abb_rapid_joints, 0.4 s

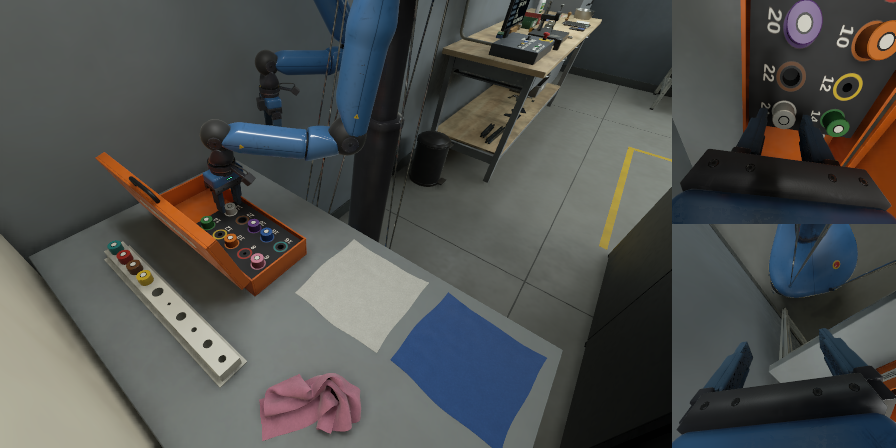R joints -3 -41 137 0 -96 3, 190 -211 132, 0 0 -100, 0 100 0, 94. L joints -18 -1 100 4 -96 -47, 423 92 85, 4 -8 -100, 91 42 0, 45. Torso joints 845. Base. Camera 474 871 701, -33 -64 -69, -90 43 4
T_ROB_R: MoveAbsJ [-2.7,-40.9,136.6,0.0,-95.7,2.7], vmax, fine, tool0;
T_ROB_R: g_MoveTo 94.0;
T_ROB_L: MoveAbsJ [-17.6,-0.8,99.6,3.6,-95.5,-47.3], vmax, fine, tool0;
T_ROB_L: g_MoveTo 45.1;
Set_torso [845.0];
Set_base [0.0,0.0,0.0];

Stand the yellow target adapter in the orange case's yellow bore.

T_ROB_R: MoveAbsJ [-2.8,-40.9,136.6,0.0,-95.7,2.8], vmax, fine, tool0;
T_ROB_L: MoveAbsJ [-13.7,-2.5,113.0,4.3,-101.2,-50.6], vmax, fine, tool0;
Set_base [0.1,0.0,0.0];
